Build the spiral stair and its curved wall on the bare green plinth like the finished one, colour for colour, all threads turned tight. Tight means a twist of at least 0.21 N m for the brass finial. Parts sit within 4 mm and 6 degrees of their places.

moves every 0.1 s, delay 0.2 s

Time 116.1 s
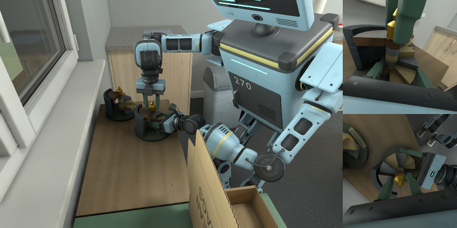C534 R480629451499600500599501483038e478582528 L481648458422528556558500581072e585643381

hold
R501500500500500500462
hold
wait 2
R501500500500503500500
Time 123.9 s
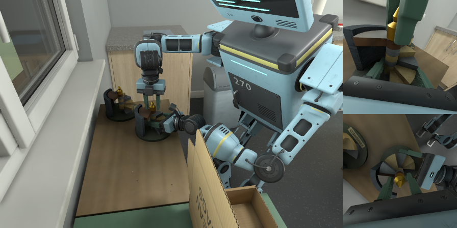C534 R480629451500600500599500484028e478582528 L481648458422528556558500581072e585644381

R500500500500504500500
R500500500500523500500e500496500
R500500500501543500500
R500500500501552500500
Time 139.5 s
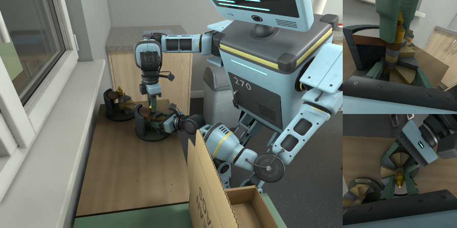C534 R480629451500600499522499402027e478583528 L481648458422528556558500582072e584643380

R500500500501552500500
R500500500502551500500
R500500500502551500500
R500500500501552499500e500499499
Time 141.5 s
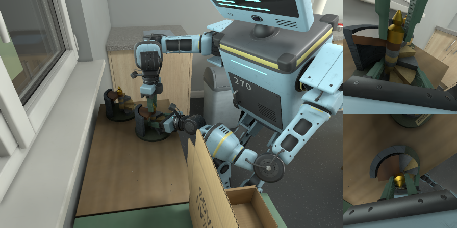C534 R480630451499600499549501587027e478583528 L481648458422528556558500581072e584643380

hold
hold
hold
R500500500501501499511
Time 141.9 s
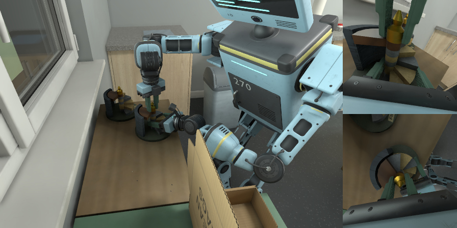C534 R480630451499600499577501564027e478583528 L481648458422528556558500581072e584643380

hold
hold
R500500501500500500500
R500500500500488500500
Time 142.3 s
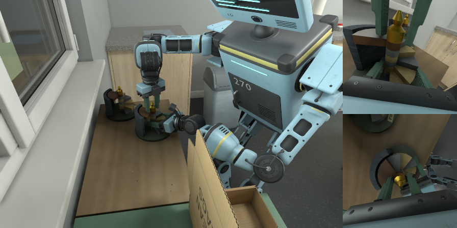C534 R480630451500600500578500563038e478583528 L481648458422528556558500581072e584643380

R500500500499468500500
R500500500499454500500
R500500501500450500500e500497500
R501500500500449500500
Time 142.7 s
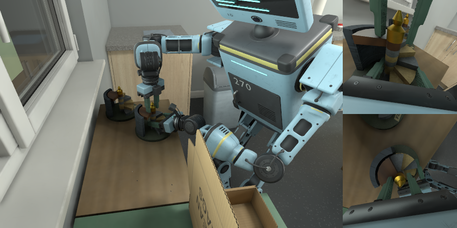C534 R480630451500600500554500584038e478584528 L481648458422528556558500581072e584643380

R500500500499449500500
R500500500499449500500
R500500500500450500500
R500500500500450500500e500497500
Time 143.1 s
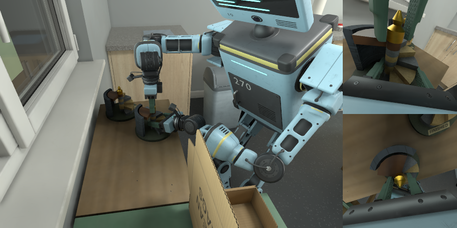C534 R480630451500600500480500598038e478583528 L481648458422528556558500581072e584643380

R500500500499449499500
R500500500499460499500
R500501500500481500500
hold
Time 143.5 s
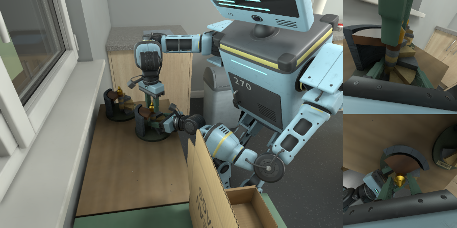C534 R481630451500600500419500559038e478583528 L481648458422528556558500581072e584643380

hold
R500499500500500500462
hold
R500500500
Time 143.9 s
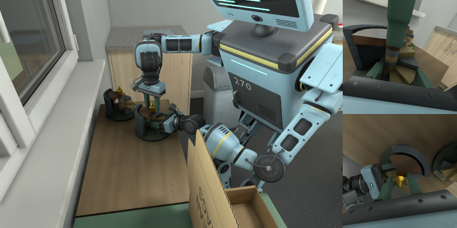C534 R480630451500600500414500551038e478583528 L481648458422528556558500581072e584643380

hold
hold
hold
R500500500500506500500
R500500500500517500500
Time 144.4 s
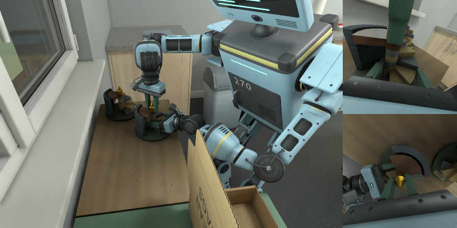C534 R480630451500600500414500551027e478583528 L481648458422528556558500581072e584643380

R500500500500524500500
R500500500500526500500
R500500500500526500500
R500500500500526500500
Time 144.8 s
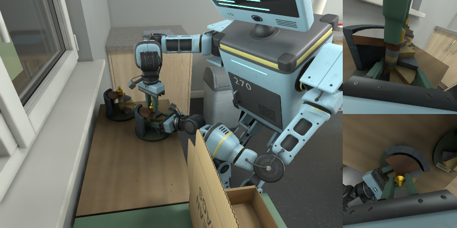C534 R480630451500600500433500574027e478583528 L481648458422528556558500581072e584643380

R500500500500527500500e500497500
R500500500501527500500
R500500500501527500500
R500500500500526500500
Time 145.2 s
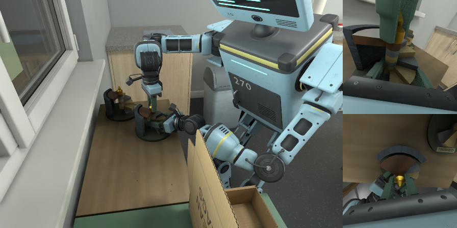C534 R480630451500600500471500596027e478583528 L481648458422528556558500581072e584643380

R500500500500526500500
R500500500500527500500
R500500500501521500500
R500500500501510500500
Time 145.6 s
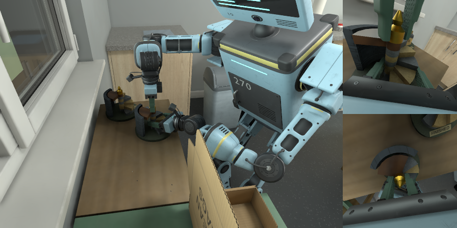C534 R480630451500600499505501600028e478583528 L481648458422528556558500581072e584642380

hold
hold
R500500500500501500519 L500500500500499500517
hold
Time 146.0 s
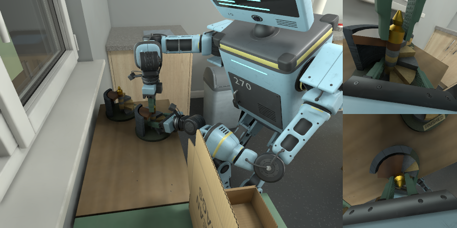C534 R480630451500600500513500599027e478584528 L481648458422528556558500581072e584642380

hold
hold
hold
R500496500 L503499498
R500491500 L507497496
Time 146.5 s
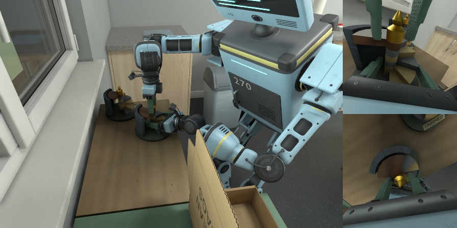C534 R480630451500600500514500599046e478584528 L481648458422527556558500582089e585643380

R501484500500500501500 L512495491
R502478501499500502500 L516493487
R504476503497500504500 L521490484
R507477506495499507500 L525489482
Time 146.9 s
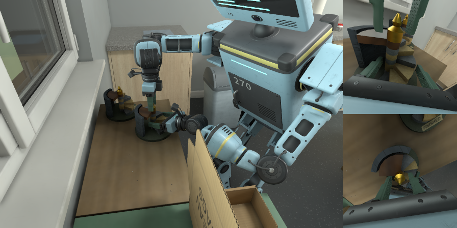C534 R481624451499600500514501599046e478581528 L485646455421528555558500582089e589644377

R512479509493499510500 L528488480e521498475
R515480511490500513500e506490524 L529487479
R515482511490500513500e507489523 L529488479
R514484510491500512500 L527489481
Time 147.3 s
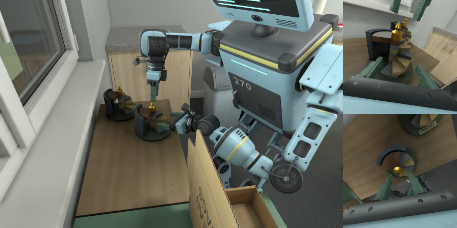C534 R485614455484598488512514598046e480577536 L498641446421528555558500582089e598644367

R510488507493501509500 L519491486
R506493504496501505500 L512495491
R502497502498500502500 L505497496
L501499499
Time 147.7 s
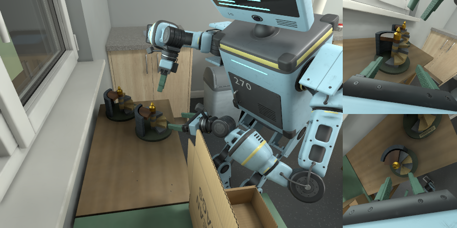C534 R490608458470593478510526596046e482574542 L507637439421528555558500582089e606642360

hold
hold
hold
hold
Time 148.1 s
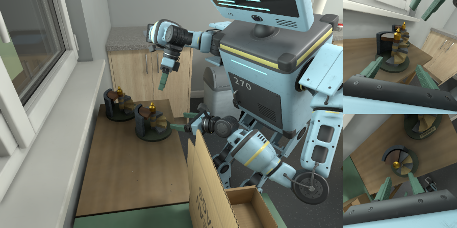C534 R490608458470593477510527596046e482574542 L507636439421528555558500582089e606642360

hold
hold
hold
hold
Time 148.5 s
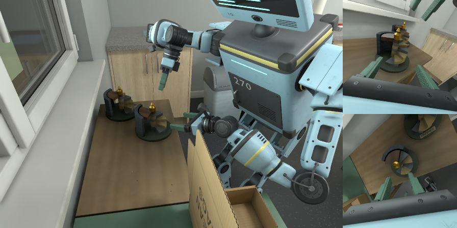C534 R490608458470593477510527596046e482574542 L507636439421528555558500582089e606642360

hold
hold
hold
hold
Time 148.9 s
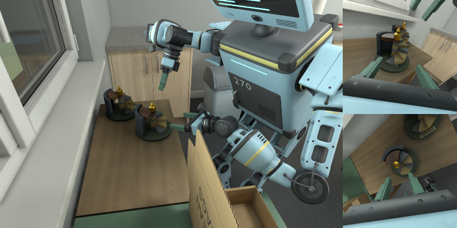C534 R490608458470593477510527596046e482574542 L507636439421528555558500582089e606642360

done
